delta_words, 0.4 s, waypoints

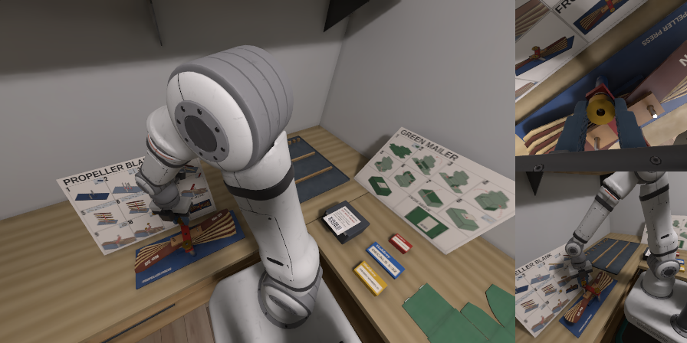R -268 552 300, -2 100 0, 100 2 -8, 27. Base. Camera 660, 0 71 70, 100 0 0

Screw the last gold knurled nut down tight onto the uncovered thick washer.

R left 1 away 1 tipnear 1 cw 49 close 27 B500500500
